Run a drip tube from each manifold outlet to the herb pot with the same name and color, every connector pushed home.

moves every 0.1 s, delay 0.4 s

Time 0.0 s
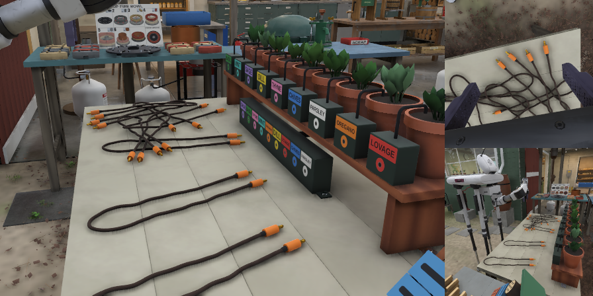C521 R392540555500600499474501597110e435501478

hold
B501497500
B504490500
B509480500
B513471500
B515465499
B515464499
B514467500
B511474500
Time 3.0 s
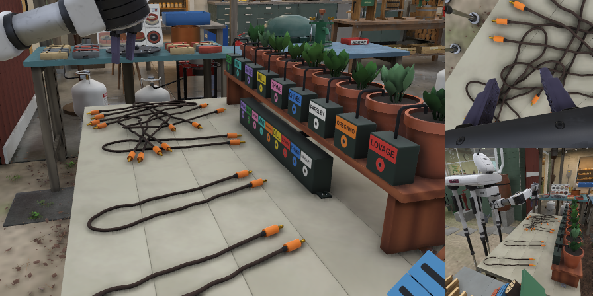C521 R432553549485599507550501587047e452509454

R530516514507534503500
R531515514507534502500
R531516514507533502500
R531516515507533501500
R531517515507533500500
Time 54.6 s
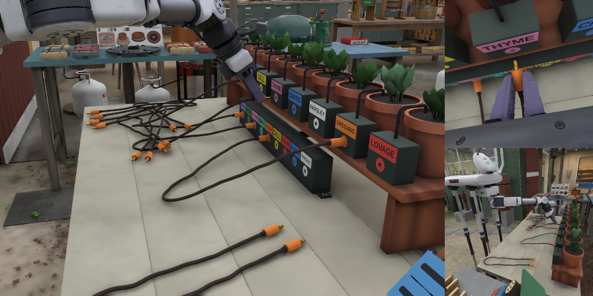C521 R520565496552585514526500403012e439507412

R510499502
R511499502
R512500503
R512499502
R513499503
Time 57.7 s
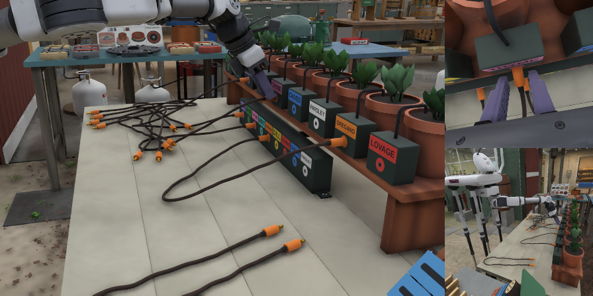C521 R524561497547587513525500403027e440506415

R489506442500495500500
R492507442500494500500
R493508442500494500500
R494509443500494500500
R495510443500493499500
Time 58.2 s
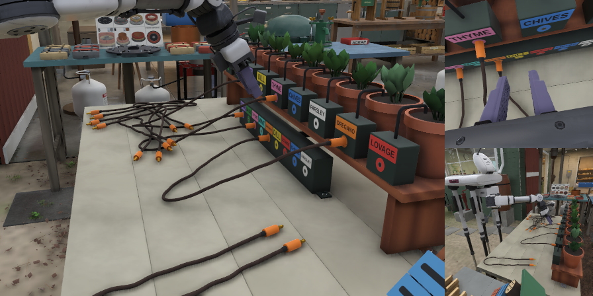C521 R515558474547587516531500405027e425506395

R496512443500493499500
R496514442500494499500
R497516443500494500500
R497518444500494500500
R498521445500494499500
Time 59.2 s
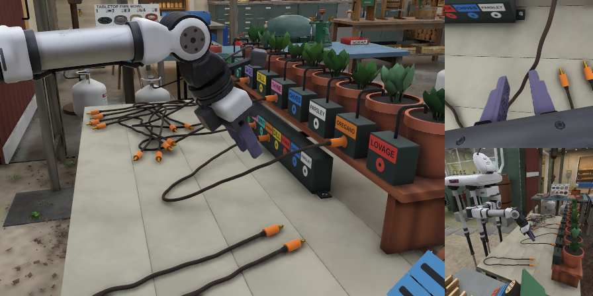C521 R511570420545586526550500414027e399524374

R503514488
R501506496
hold
hold
hold
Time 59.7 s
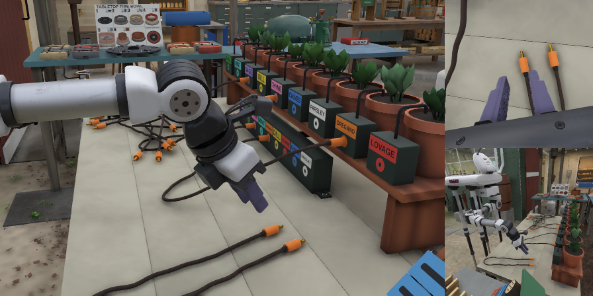C521 R512585400543585530558500418027e396536373

hold
hold
hold
R501499500
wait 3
R506509505
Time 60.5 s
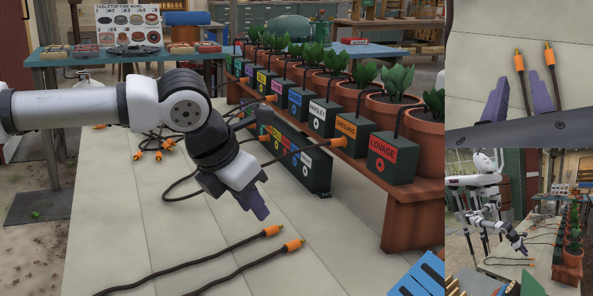C521 R512585399543585530557500418027e396536373

R512517509500501500500
R514523511
R512522508
R508519505
R505516503
R503509501
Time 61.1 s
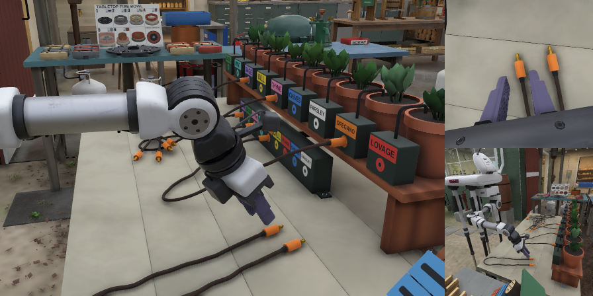C521 R516590402543585530557500418027e400539374

R501503500
hold
R500500500500500500473
R500500500
hold
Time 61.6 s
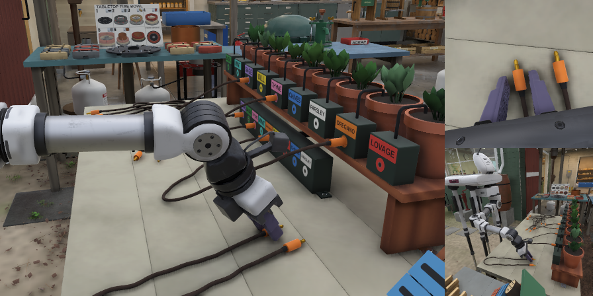C521 R518597403543585530557500418027e402542376

hold
hold
hold
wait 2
R499488500
R498476500500501500500
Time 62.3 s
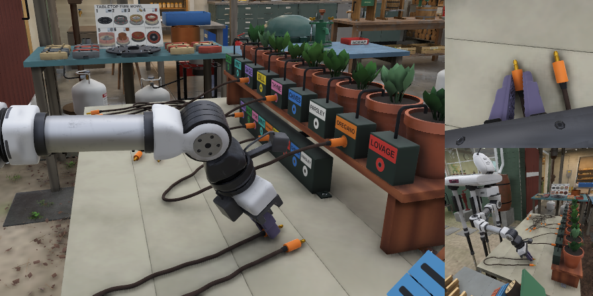C521 R518597403543585530557500418012e402542376

R495460501500502500500
R493453504500503500500
R494447510500504500500
R495450518500505500500
R497461528500505500500
R500475537501505500500
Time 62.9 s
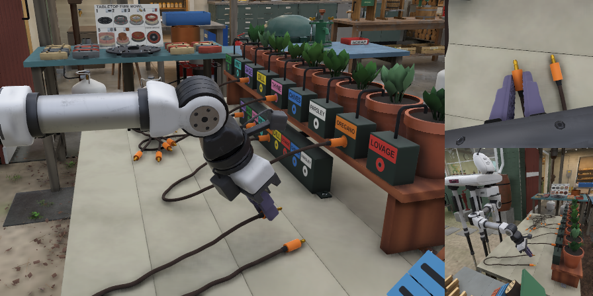C521 R517583404544585528555500416012e400534374

R504492546501506500500
R506504552500507500500
R506513554500506500500
R506516554500506500500
R506520553501507500500
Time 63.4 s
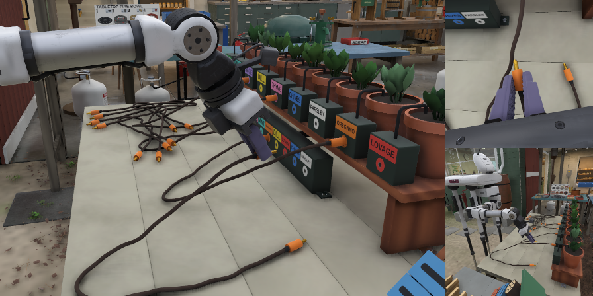C521 R516567419547585525546500411012e402522375

R506521552500507500500
R507522551500506499500
R507523550500506499500
R508525547501506500500
R509526542500505500500
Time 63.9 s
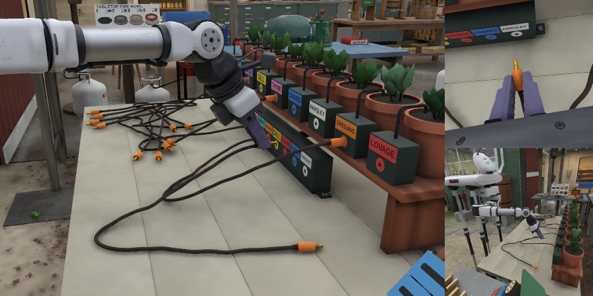C521 R518574443549585520537500407012e411519381

R509524532500504500500
R507519522500503500500
R504510511
hold
hold
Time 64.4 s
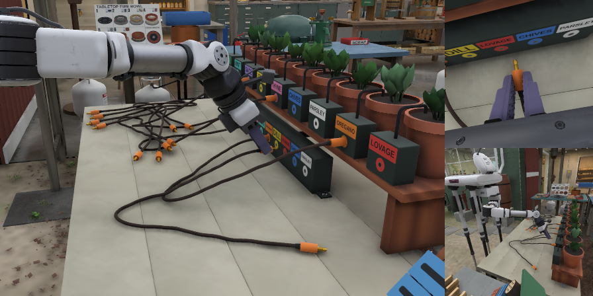C521 R522587467551585514527500404012e429523395

hold
hold
R503500501
R507500502
R509500503
R510500503
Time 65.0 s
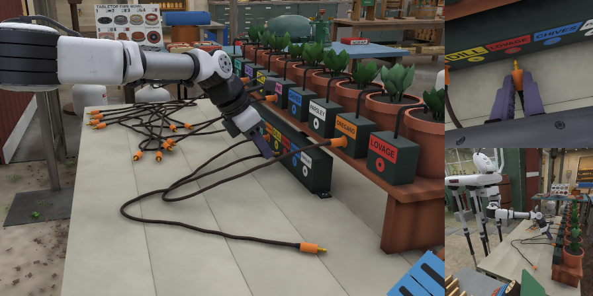C521 R523590470552585514526500403012e431524397

R510500503
R510499502
R511499503
R513499503
R512499503
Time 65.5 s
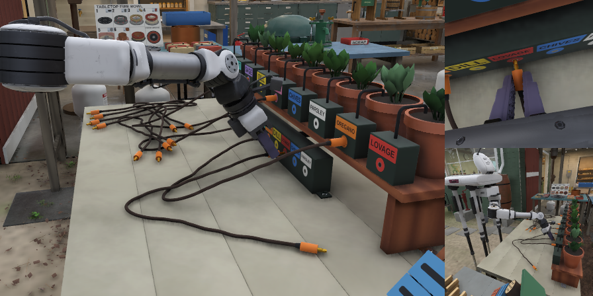C521 R527590471551585514526500403012e433525399

R514499503
hold
hold
hold
R505499501501500498500
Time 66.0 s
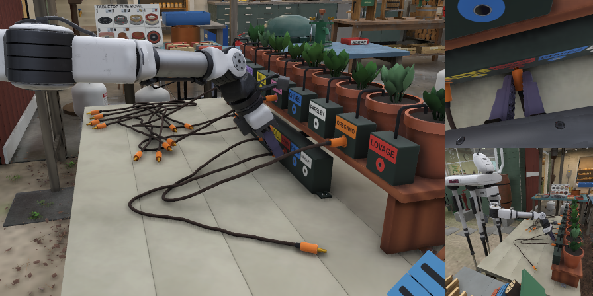C521 R529590472549586513526500403012e436525402

R502499500500500499500
R499500500
R498500499500500500500
hold
hold
R498500499500500501515
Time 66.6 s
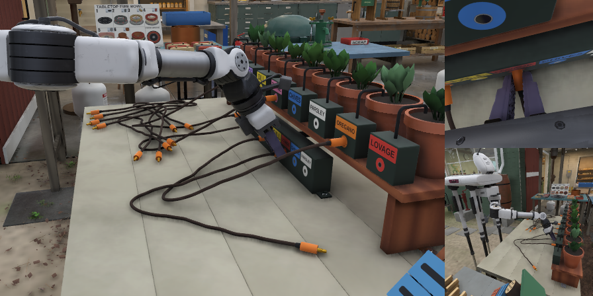C521 R530590472549586513526500403012e436525402

hold
hold
hold
hold
hold
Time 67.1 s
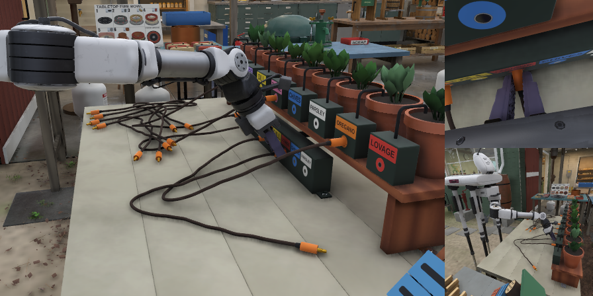C521 R530590472549586514526500403012e435525402

R499498500
R495489498
R490478495500501500500
R485467487500503499500
R482461479500506499500
R482462467500509500500
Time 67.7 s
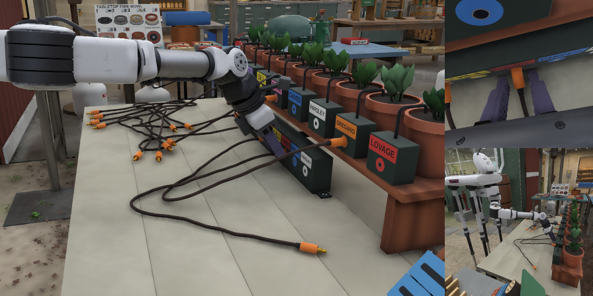C521 R529589472549586513526500403027e435524401

R484467458500511500500
R487476450500512499500
R491484445500513499500
R495490442500513499500
R499494441500513500500
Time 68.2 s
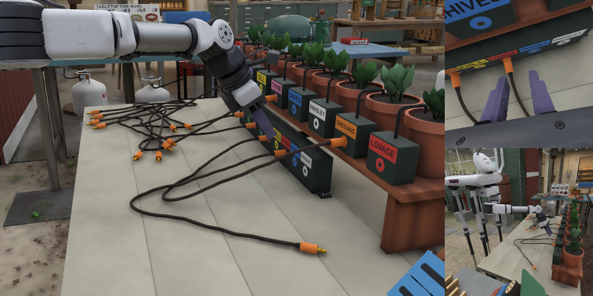C521 R521573461551586509517500401027e424514392

R502496441500514499500
R504498441500514499500
R507501441499514499500
R509505442499514499500
R510512445499513499500
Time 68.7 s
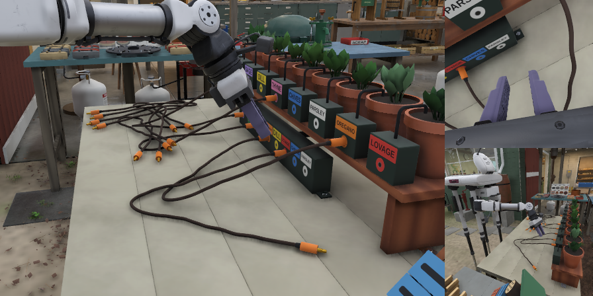C521 R518566433553585497495500400027e411511383

R510521450500512499500
R508532461500511499500
R506539473499510499500
R503537485499508500500
R501528493500505500500
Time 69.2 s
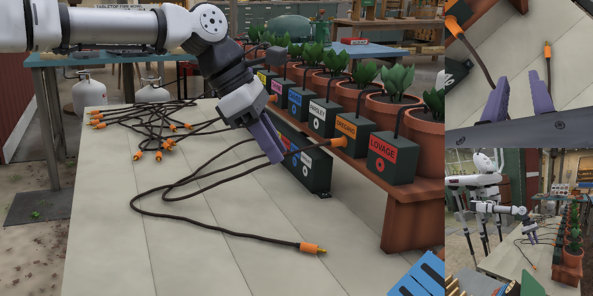C521 R523569405552584484471500404027e408514380

R500515497
hold
R500501500
hold
hold
